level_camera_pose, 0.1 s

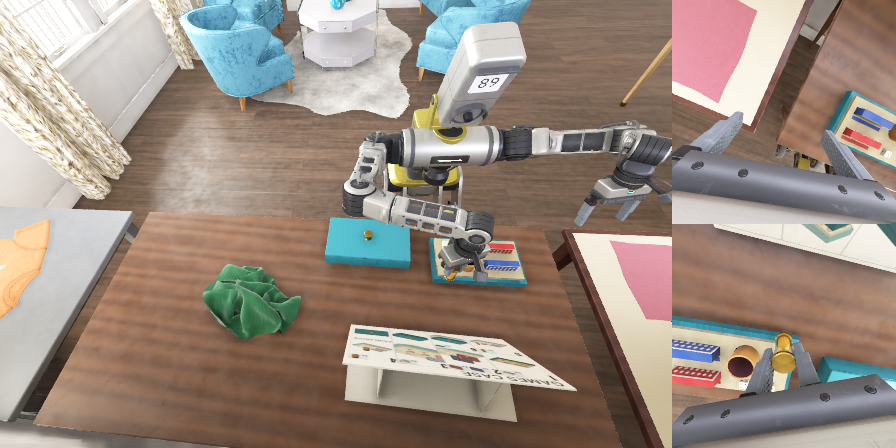R 286 779 374, 0 100 0, -95 -1 -31, 27. L 687 702 481, 2 98 -21, -99 -1 -12, 109. Base. Camera 1674, -5 82 57, 100 6 0
R571695344500600500405499469027 L672676370502598479401499488109 B500500500

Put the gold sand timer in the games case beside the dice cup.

R573693355499600500408499461024
